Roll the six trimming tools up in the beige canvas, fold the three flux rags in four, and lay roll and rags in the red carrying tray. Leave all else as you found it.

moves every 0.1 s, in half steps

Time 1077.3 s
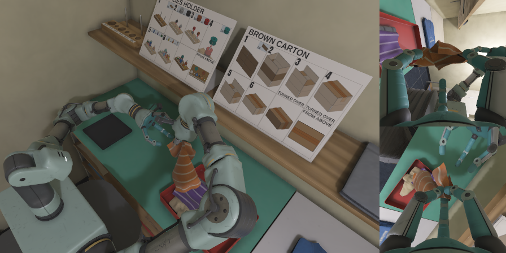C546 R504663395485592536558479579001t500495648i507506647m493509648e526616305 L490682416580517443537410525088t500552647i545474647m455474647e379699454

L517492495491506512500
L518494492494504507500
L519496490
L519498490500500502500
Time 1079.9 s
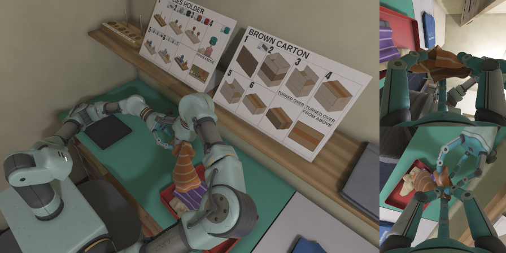C546 R504663395485592536558479579001t500495648i507506646m493509648e526616305 L501683410577520439544415528066t500540647i536480647m463479647e391698454

Lt500495500i495502500m505502500
Lt500495500i495502500m505502500
Lt500495500i495503500m505503500
Lt500495500i495503500m505503500
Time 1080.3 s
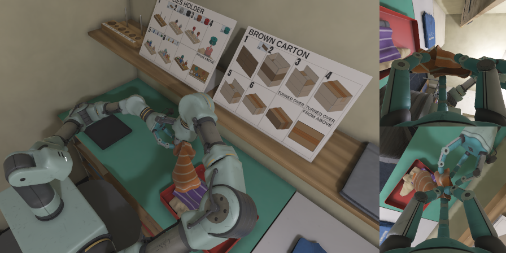C546 R504663395485592536558479579001t500495648i507506646m493509648e526616305 L501683410577520439544415528054t500533647i531482647m469482647e391698454

Lt500495500i495503500m505503500
Lt500495500i495503500m505503500
Lt500495500i495503500m505503500
Lt500495500i495503500m505503500
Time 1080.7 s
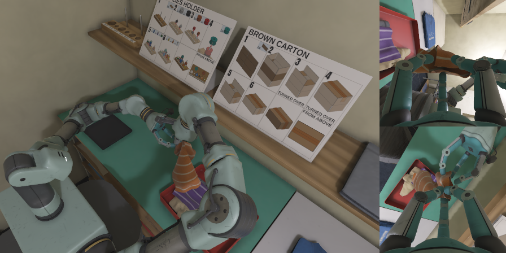C546 R504663395485592536558479579001t500495648i507506646m493509648e526616305 L501683410577520439544415528040t500527647i525486647m475486647e391698454

Lt500495500i495503500m505503500
Lt500495500i495503500m505503500
Lt500495500i495503500m505503500
Lt500495500i495503500m505503500
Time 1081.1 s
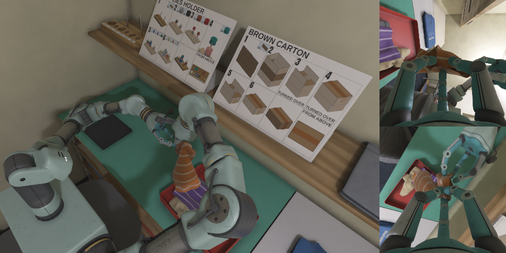C546 R504663395485592536558479579001t500495648i507506646m493509648e526616305 L501683410577520439544415528027t500521647i519489647m481489647e391698454

Lt500495500i495503500m505503500
Lt500495500i495503500m505503500
Lt500495500i495503500m505503500
Lt500495500i495503499m505503499
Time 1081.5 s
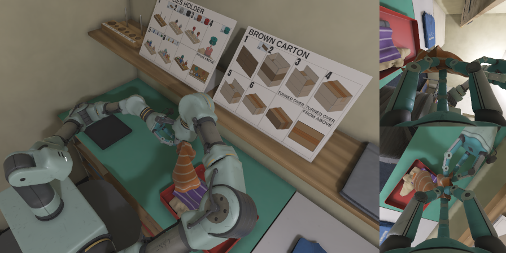C546 R504663395485592536558479579001t500495648i507506646m493509648e526616305 L501683410577520439544415528014t500514647i513492647m487492647e391698454

Lt500495500i495503499m506503499
Lt500495500i495503500m505503500
Lt500495500m504503500
Lt500495500i495503500m505503500
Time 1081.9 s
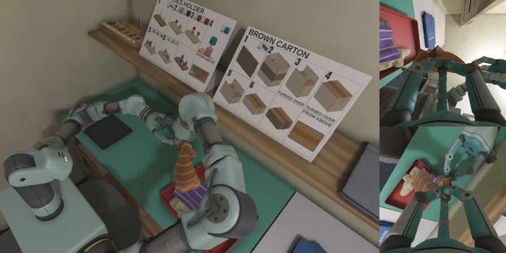C546 R504663395485592536558479579001t500495648i507506646m493509648e526616305 L501683410577520439544415528004t500509647i509495648m491495648e391698454

Lt500494499i494503499m506504499
Lt500492499i493504499m507504499
Lt500497498i492504498m503502498
Lt500490495i488506494m513508493
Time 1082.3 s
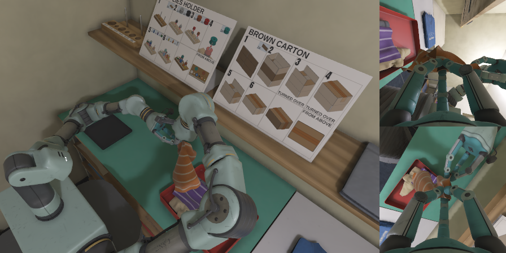C546 R504663395485592536558479579001t500495648i507506646m493509648e526616305 L501683410577520439544415528002t500508649i508496649m491494650e391698454

Lt500479488i476514482m526516482
Lt500471481i467519470m536521470
Lt500469479i465520467m538522466
hold
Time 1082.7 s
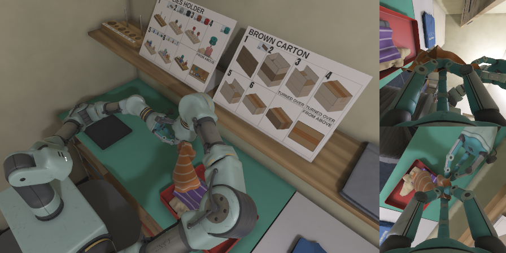C546 R504663395485592536558479579001t500495648i507506646m493509648e526616305 L501683410577520439544415528000t500507648i505497648m491495649e391698454

hold
L501498496
hold
L503498495
